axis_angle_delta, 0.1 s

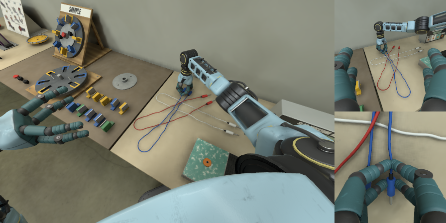R 597 -306 16, -4 3 -100, 71 71 -1, 0, tips 19 -4 130, 19 5 132, -19 13 130, -19 -11 130. L 373 141 312, 30 -94 -16, -95 -30 -4, 112, tips 19 66 131, 19 -66 131, -19 -66 131, -19 66 131. Base. Camera 122 -25 562, 55 -20 -81, -34 -94 0

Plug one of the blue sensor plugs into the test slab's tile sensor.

right position: 0.0 0.0 0.5; thumb: 0.0 3.3 -2.6; index: 0.0 -4.5 -4.6; middle: 0.0 -4.5 -3.9; ring: 0.0 4.5 -4.0
left position: 0.0 0.0 0.0
base: 0.0 0.0 0.0
